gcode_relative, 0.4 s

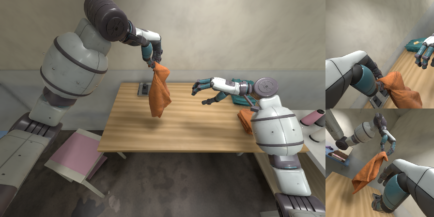R 655 -188 242, 22 60 -77, 26 72 64, 56, tips 22 20 153, 30 96 155, 6 97 155. L 701 38 398, 19 -11 -97, -82 53 -22, 1, tips 20 -49 151, 29 -71 154, 6 -70 154. Base. Head 0 48. Camera 189 0 673, 67 0 -74, 0 -100 0

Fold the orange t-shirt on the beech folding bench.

T1 G91 G1 X0.0 Y0.0 Z0.0 A0.0 B0.0 C0.0 S56.3
T2 G91 G1 X-3.5 Y1.7 Z0.0 A-0.3 B0.2 C-12.6 S0.0
T2 M100 (thumb) -0.7 -1.6 0.3
T2 M100 (index) -0.4 1.2 -0.2
